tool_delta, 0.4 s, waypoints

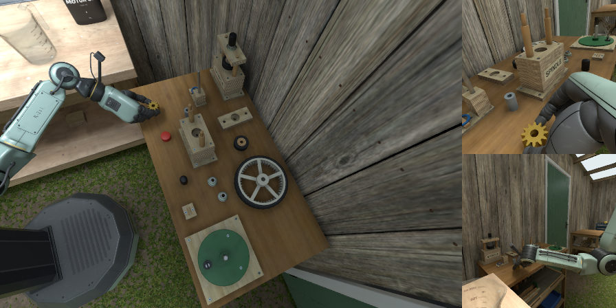R -213 717 459, 51 74 44, 65 0 -76, 19, tips 19 29 148, 20 82 150, 8 53 81, -13 49 72. Camera 1563, 10 92 37, 99 -11 0

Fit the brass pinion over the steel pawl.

R504500496500500500485t501512498i502488497m500501495r500502496
